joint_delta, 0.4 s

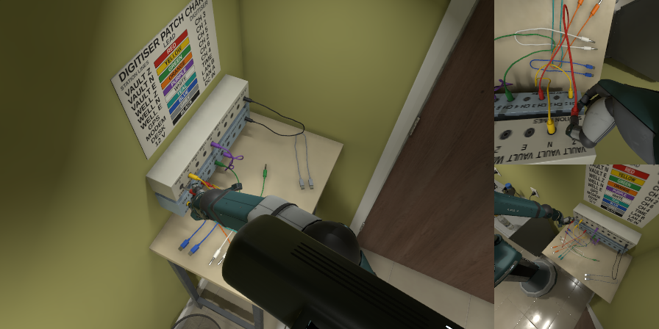R joints -73 31 101 10 -150, 283 618 1087, 55 78 -30, -43 -5 -90, 3, tips 17 33 107, 19 57 109, 7 45 63. Torso joints 713. Base. Camera -107 192 2004, 49 29 -82, 46 -89 -4

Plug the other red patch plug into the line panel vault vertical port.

R496513478514504497t501518489i504482488m500500500 B500500500
